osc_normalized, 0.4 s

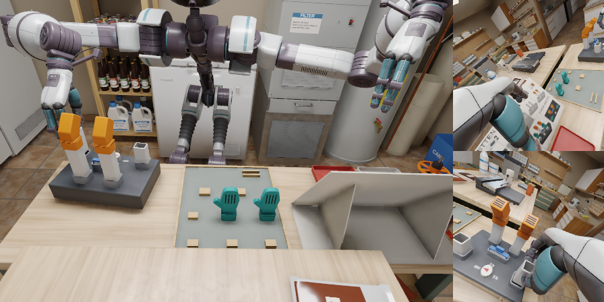R 674 -254 171, 1 11 -99, 100 1 1, 22, tips 21 37 152, 33 79 154, 8 79 154. L 621 573 354, 1 0 -100, -91 42 0, 119, tips 22 14 152, 30 -130 154, 6 -130 154. Base. Camera 1287 248 608, -80 -7 -59, -12 99 5

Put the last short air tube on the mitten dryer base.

[-0.004, 0.000, -0.045, 0.002, -0.014, -0.014, 0.88, 0.000, 0.000, 0.000, 0.000, 0.000, 0.000, 0.000, 0.000, 0.000, 0.000, 0.000, 0.000, 0.000, 0.000, 0.000, -1.00, 0.000, 0.000, 0.000, 0.000, 0.000, 0.000, 0.000, 0.000, 0.000, 0.000, 0.000, 0.000]
